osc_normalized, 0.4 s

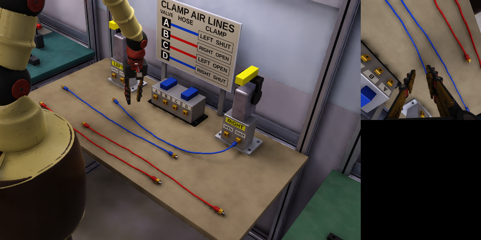R 604 96 968, 0 9 -100, -84 54 5, 32. Base. Camera -374 -882 1901, 64 47 -60, 63 -78 5

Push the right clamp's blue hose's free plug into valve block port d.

[0.101, 0.579, -0.049, -0.095, -0.016, 0.288, 0.52, 0.000, 0.000, 0.000]
